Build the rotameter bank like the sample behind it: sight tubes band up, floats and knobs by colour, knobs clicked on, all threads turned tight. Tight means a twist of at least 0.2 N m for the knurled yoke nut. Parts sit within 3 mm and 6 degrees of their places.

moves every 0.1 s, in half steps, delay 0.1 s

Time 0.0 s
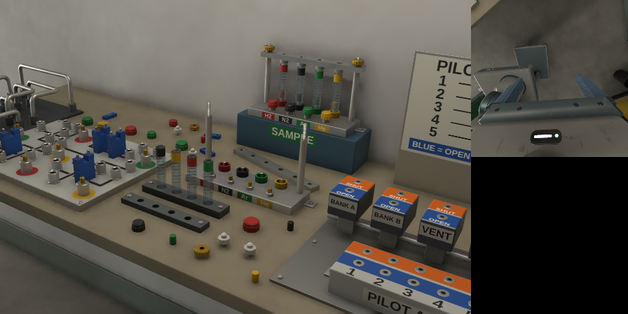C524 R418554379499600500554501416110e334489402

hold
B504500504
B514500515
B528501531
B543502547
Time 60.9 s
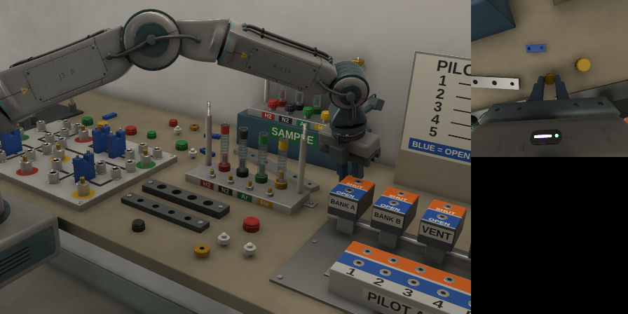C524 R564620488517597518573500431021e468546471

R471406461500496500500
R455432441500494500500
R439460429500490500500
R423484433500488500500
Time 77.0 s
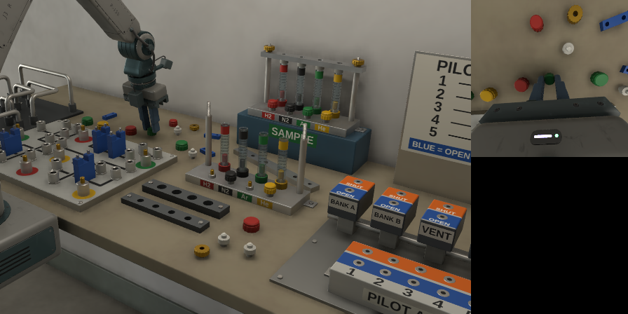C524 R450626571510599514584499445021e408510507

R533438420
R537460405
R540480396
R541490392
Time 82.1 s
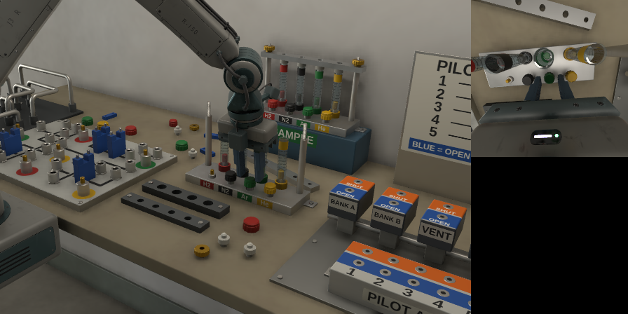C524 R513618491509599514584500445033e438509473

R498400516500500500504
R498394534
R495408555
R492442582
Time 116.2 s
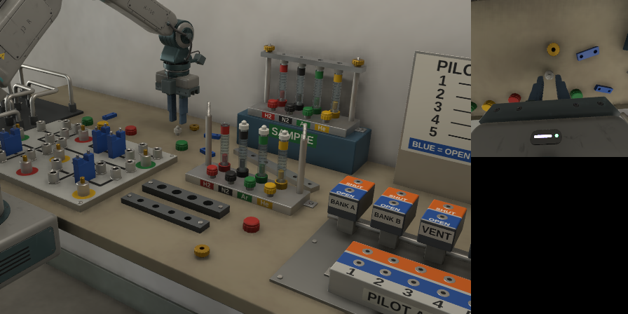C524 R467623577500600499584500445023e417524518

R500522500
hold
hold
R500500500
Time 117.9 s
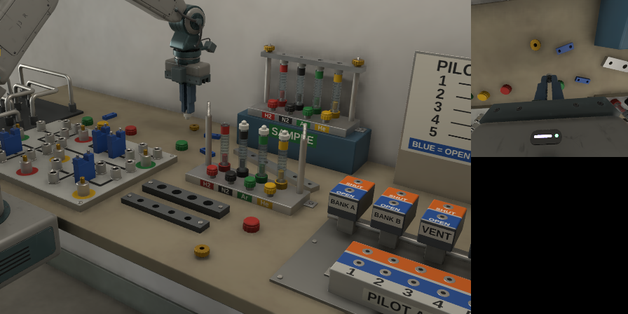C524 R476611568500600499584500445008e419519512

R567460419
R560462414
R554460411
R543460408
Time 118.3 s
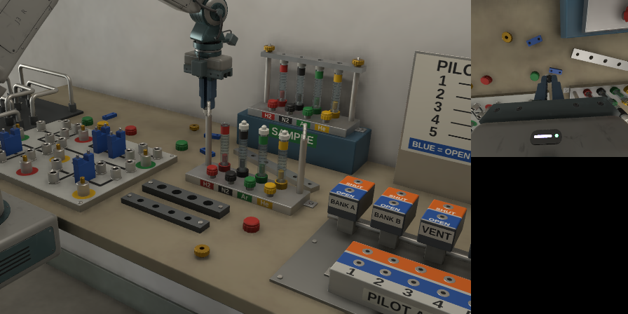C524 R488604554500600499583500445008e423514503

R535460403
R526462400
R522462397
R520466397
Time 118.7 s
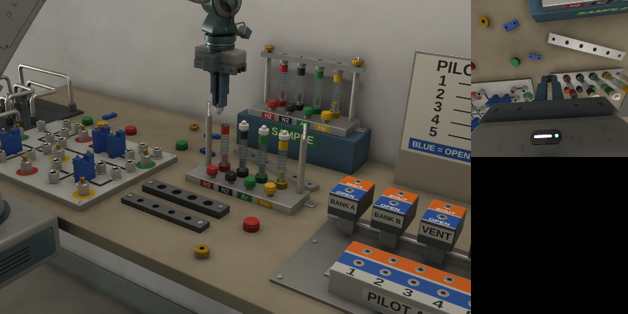C524 R496595532500600500583500445008e424508493

R516472401
R511492428
R507510457
R504514483
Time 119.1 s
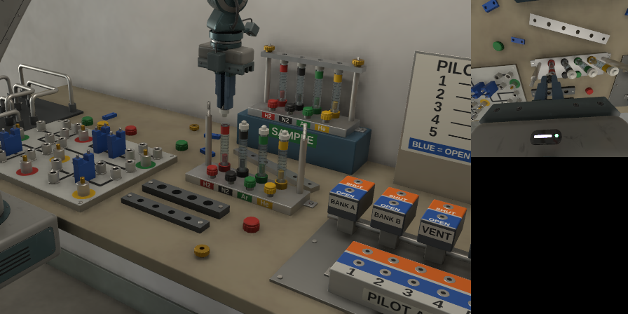C524 R499591516500600500583500445008e423503484

hold
hold
hold
R500510502
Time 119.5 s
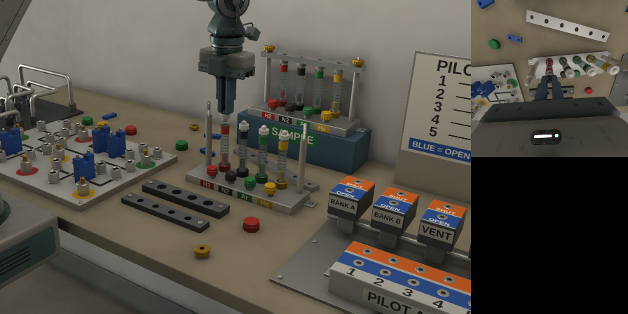C524 R499593514499600499583500445008e423503483

R500518500
R500524500
R500524500
R500526500
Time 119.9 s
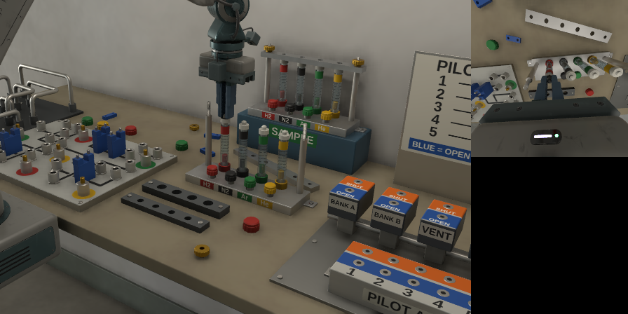C524 R499595514499600500583500445008e424504484

R500528500
R500526500
R500528500
hold
hold
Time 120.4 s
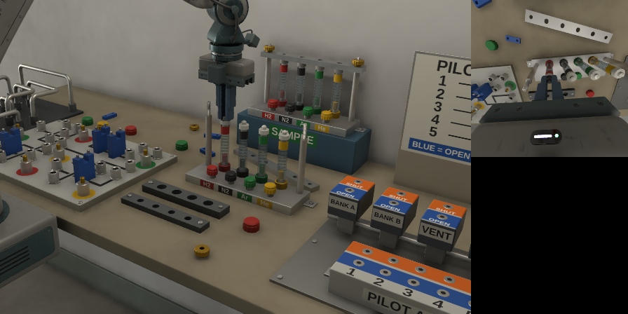C524 R499596514500600500584500445008e425504484

hold
R500514500
R500502500500500500512
R500500500
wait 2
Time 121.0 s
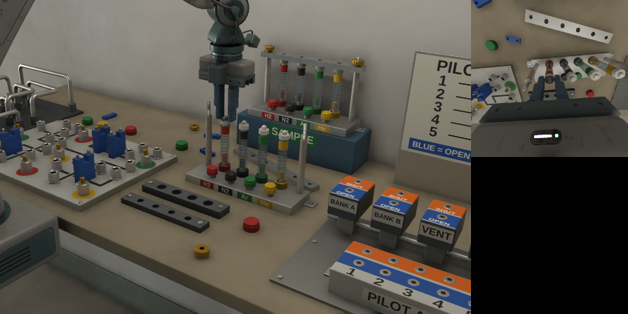C524 R500597514500600500584500445020e424504484

R500496502
R502478502
R506458503500496500500
R525454509500482500500
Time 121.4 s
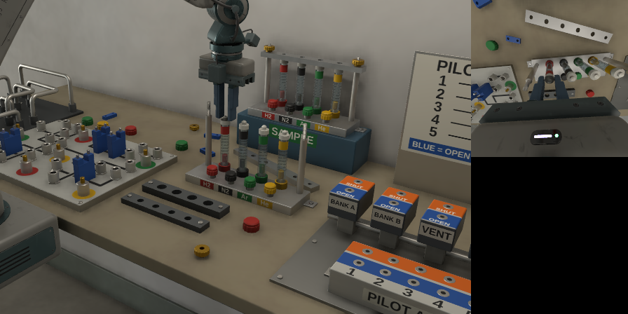C524 R500595514500600500584500445020e424503483

R544466517500460500500
R557490521498432500500
R559508521498408500500
R561524523500396500500
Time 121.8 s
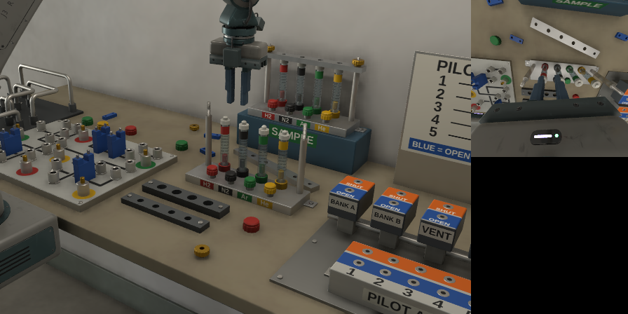C524 R507588517500600500595500468020e429506484

R563536525500394500520
R559550523500396500500e562556513
R551560520500404498500e554554512
R540578515500438498500
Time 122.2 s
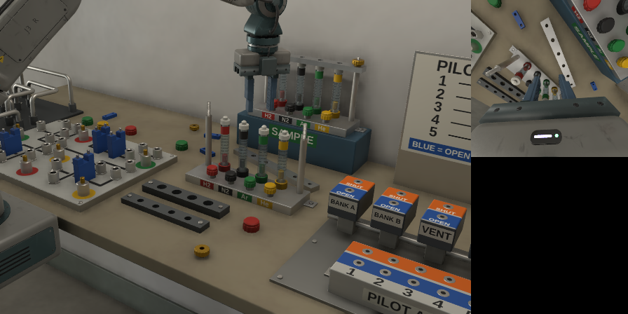C524 R519595522499600499592501539040e442517486

R534592512500474498500
R525602509
R515600506
R506582501
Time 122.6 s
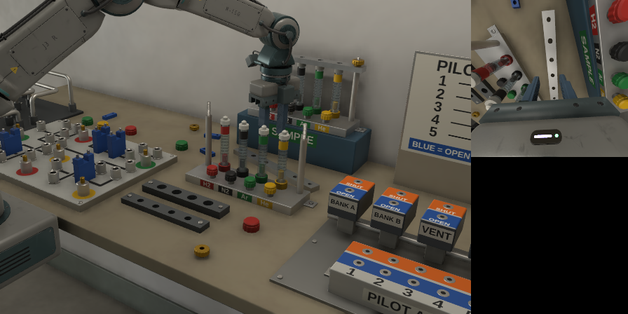C524 R526612524499600499577501563040e451528488

R502558500
R500528502
hold
R500500500
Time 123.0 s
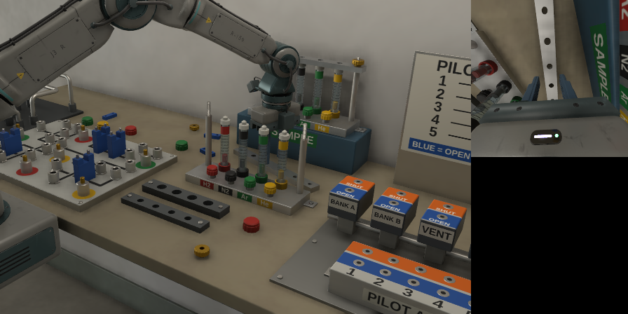C524 R527625524500600499578501563040e454533490

hold
hold
hold
R500510500
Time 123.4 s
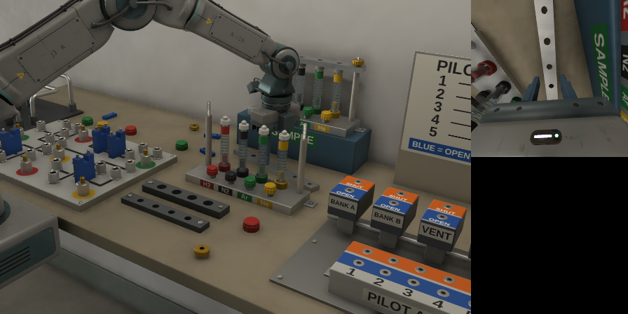C524 R527625525500600499578501563040e454533490

R502522500
R502528502
R502524502
hold
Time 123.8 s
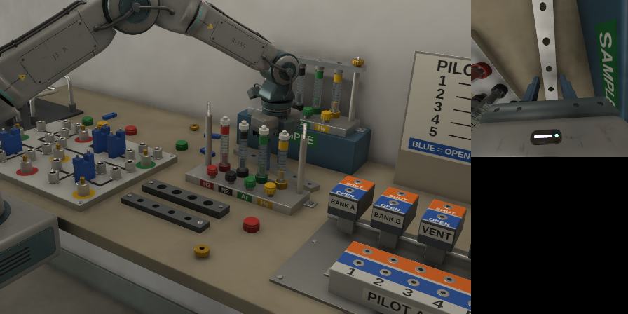C524 R528629525500600499578501563040e455534490

R500506500
hold
R500500500500500500460
hold
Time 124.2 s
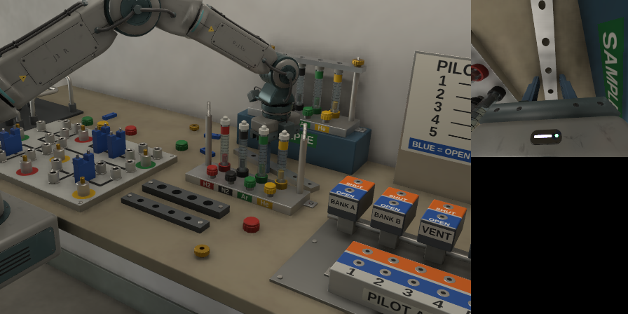C524 R528631525500600499578501563035e456535490

hold
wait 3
R500476500
R500452500
R500418498
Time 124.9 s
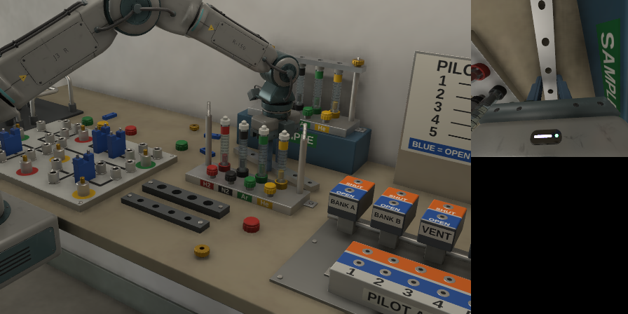C524 R528630525500600499578501563027e455535490

R498400496
R498386496
R495386495
R493388489
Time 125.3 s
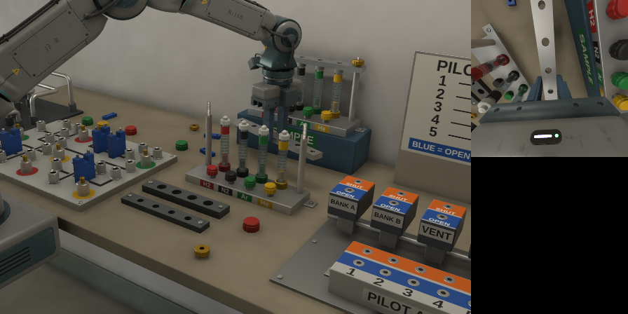C524 R527611524500600499578501563027e451528488

R490390483
R483392474500490500500
R476402465500480500500
R465428446500470500500
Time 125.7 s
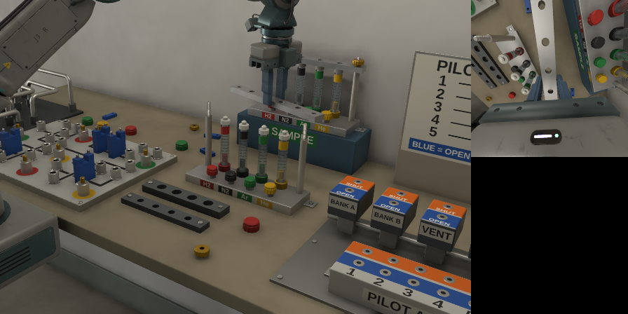C524 R525587520500600499575500566027e447520484

R456460433500466500500
R453492431500468502500
R461512442500474502500
R475530463498484500500
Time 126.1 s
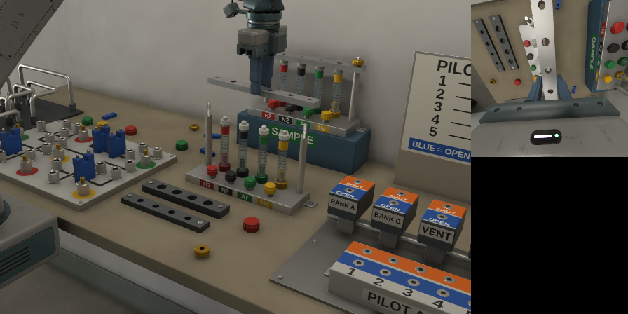C524 R516580508500600500559500581027e437509475

R487536479
R495524493
R500510498
R500500500
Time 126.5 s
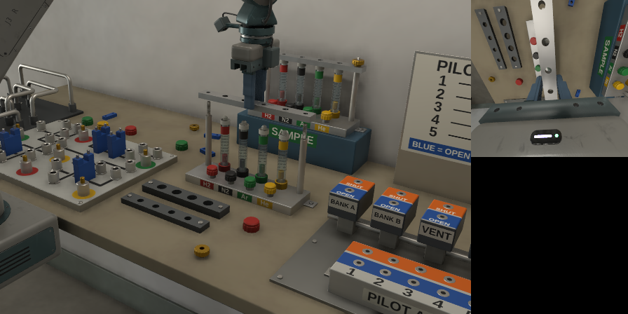C524 R514586504500600499555501584027e435506472

hold
hold
R500502500
R500508500
R500512500
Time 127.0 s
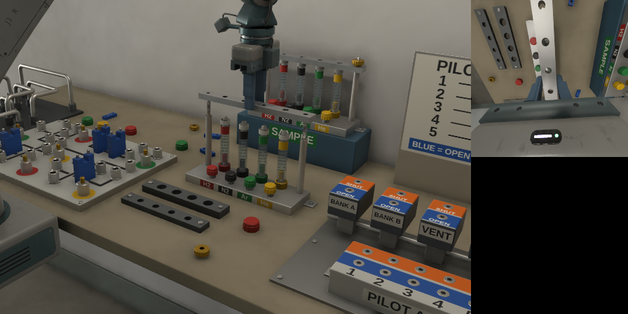C524 R514586504500600499555501584027e435506472

R500512500
R500514500
R500516500
R500522500e503504508
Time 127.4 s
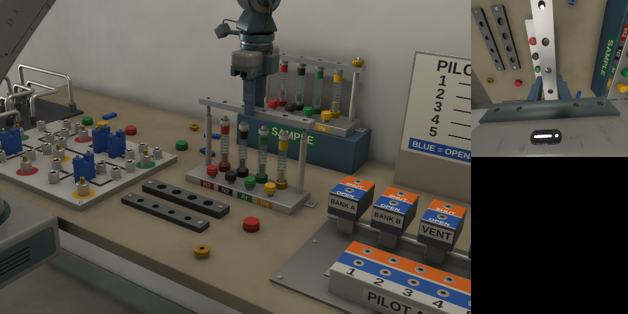C524 R514590504500600499555501584027e436507472

R500526500e503504510
R500526500
R500522500
R500514500
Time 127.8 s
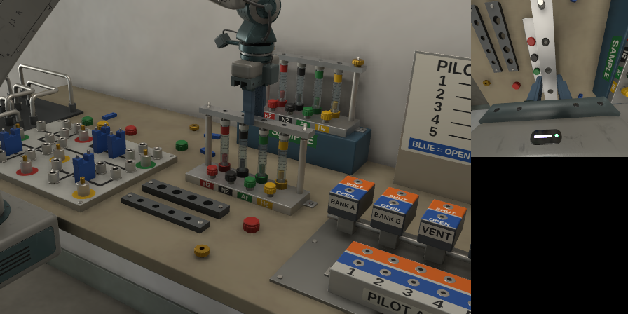C524 R514595504500600499555501584027e437508474

R498506500
hold
hold
R500502500500500500510
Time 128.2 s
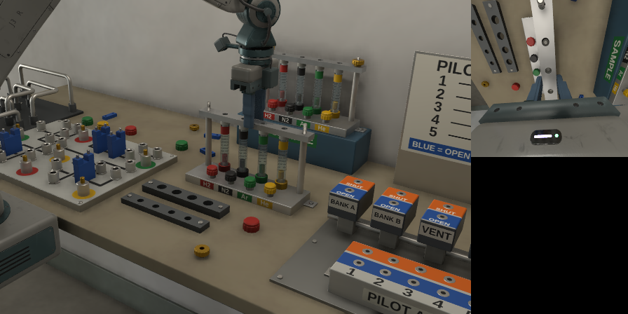C524 R514596504500600499555501584027e437508474

hold
hold
hold
R500486498
R500464498
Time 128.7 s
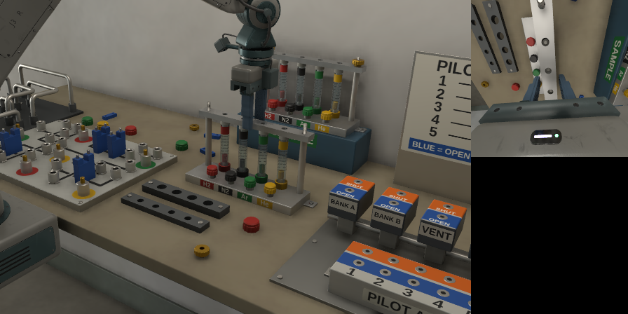C524 R514596504500600499555501584037e437508474

R491454477500502500500
R479464442500506500500
R469486411500512500500
R466514401500516500500
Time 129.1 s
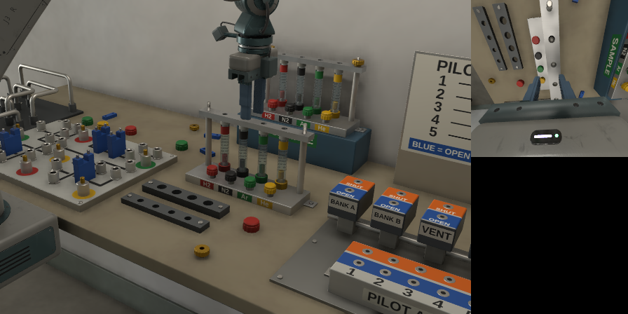C524 R512589499500600499556501583037e433505471

R466534401500518502500
R466544401500516502500
R466544399500516500500
R464544402500514500500
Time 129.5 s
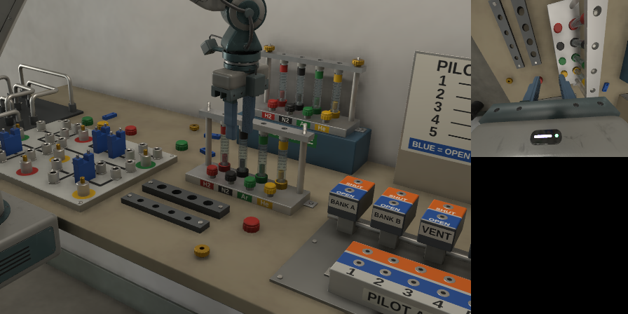C524 R505594479499600500565501576037e427500463

R464546404500514500500
R466546401500514500500
R466548401498518500500
R466550403498522500500
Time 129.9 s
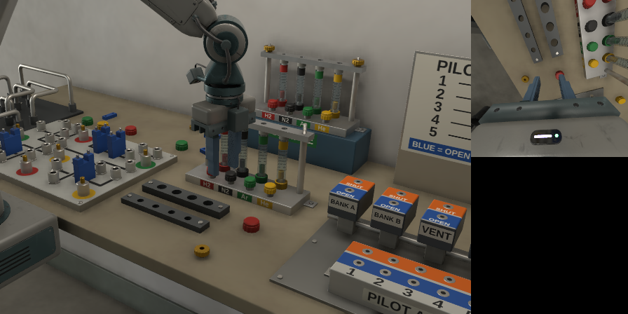C524 R498604459499600500573500569037e424498457

R467560413500518500500
R473572425
R481574444
R490562471
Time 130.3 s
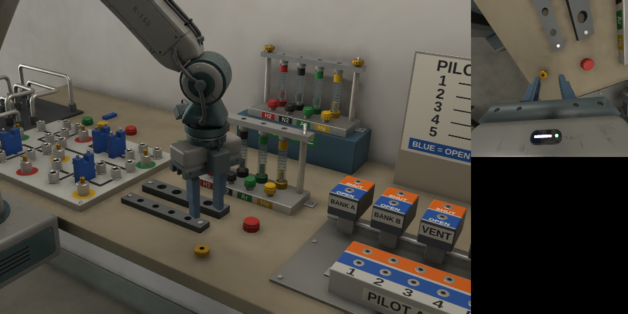C524 R492616442500600500580500560037e427499452

R495540491
R498518500
R500504500
hold
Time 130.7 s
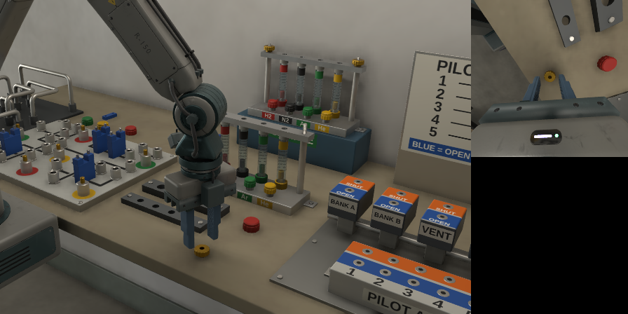C524 R490625438499600500580500560037e432502450

hold
R500510500
R500522500
R502528500
R502524500
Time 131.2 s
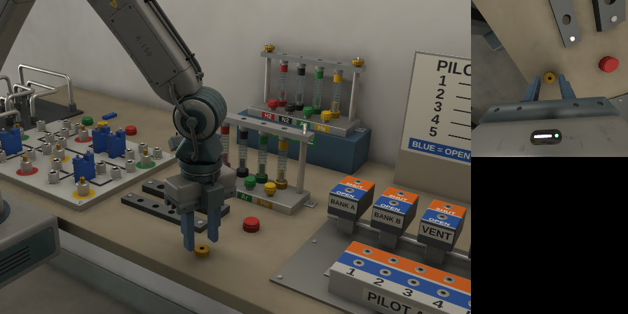C524 R491627438500600500580500560037e433503450

R502514500500502500500
hold
hold
R500500500500500500463
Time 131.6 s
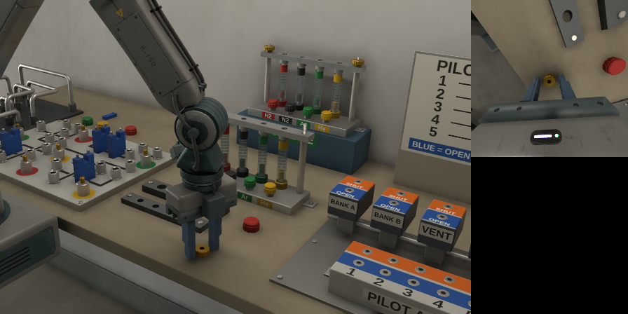C524 R491630438499600500580501559037e436504449

hold
hold
hold
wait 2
R500478502
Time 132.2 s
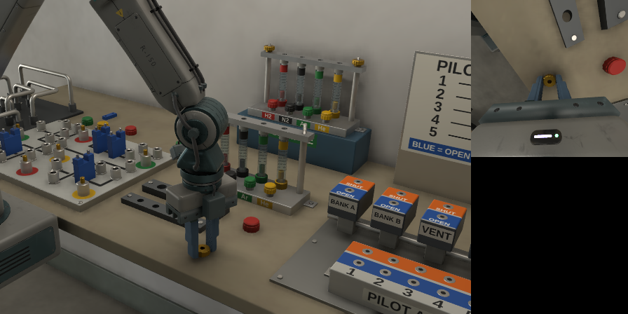C524 R491630438499600500580501559025e436504449

R503454506
R514426516
R525416527500498500500
R534424534500490500500
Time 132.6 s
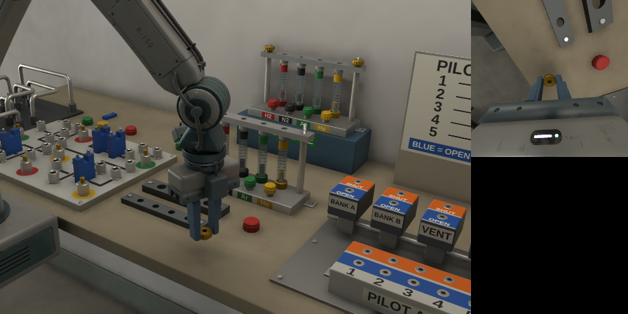C524 R493620440500600500580500559025e431501450

R535442536500480500500
R537456538500472500500
R540462544500466500500
R549462553500462500500
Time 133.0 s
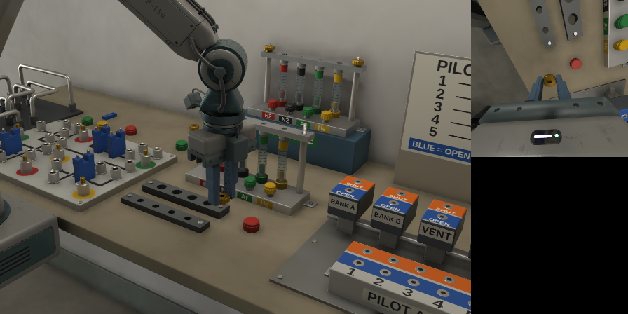C524 R500608447499600500571501571025e428499453

R558458562500462500500
R564456567500462500500e529518523
R565456569500462500500
R565456569500462500500
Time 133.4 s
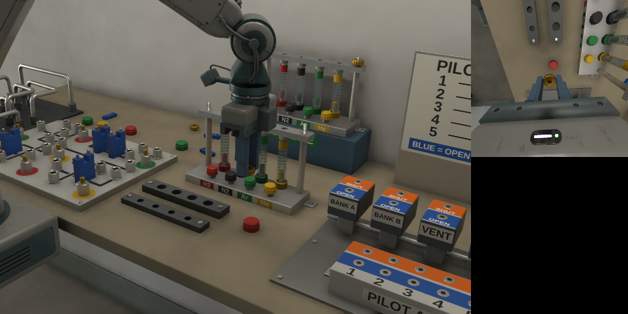C524 R512600459499600499550501587025e432502456

R565456569500462500500
R562456567500462500500
R562458565500464500500
R555464558502464500500
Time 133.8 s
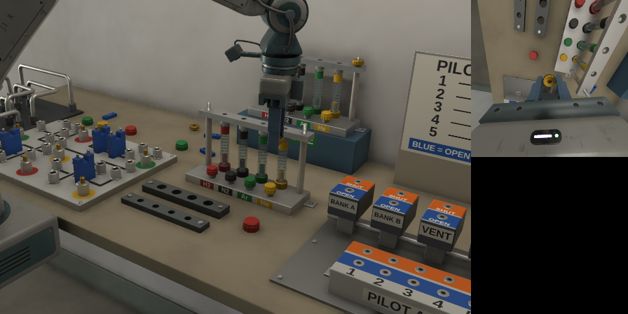C524 R524591473499600499525501597025e440508460

R546470551502464500500
R542474545500468498500
R541478543500474498500
R535496536
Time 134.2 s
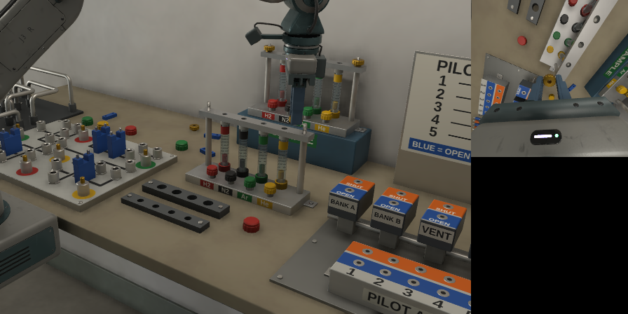C524 R534585483499600499502501600025e448515463

R525510525
R512512513
R505504505500500500500
hold
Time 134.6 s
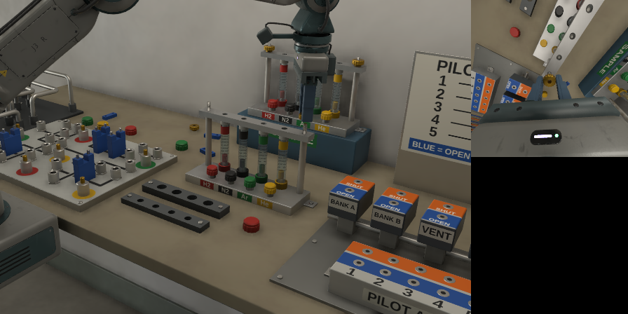C524 R538586488499600499498501600025e454521466

hold
hold
R498502498500494500500
R498506498500488500500
R500512498500488500500
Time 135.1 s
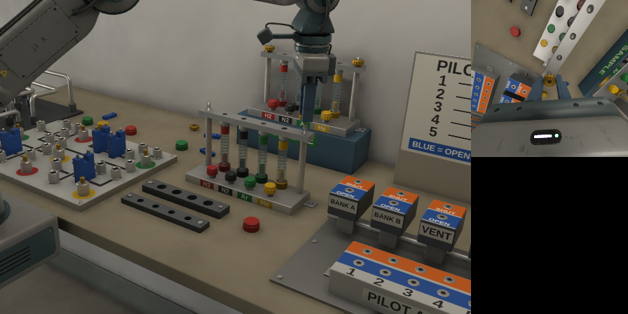C524 R538586488499600499495501600025e454521466

R500518500500492500500
R500524500
R500526500500498500500
R500518500
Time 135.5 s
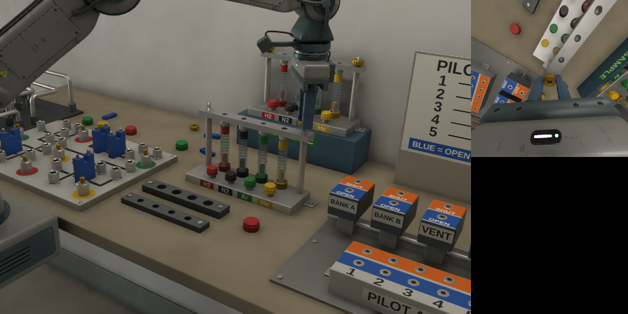C524 R538590488499600499490501600025e454522466

hold
hold
R498502500500534500500
R498502500500570500500
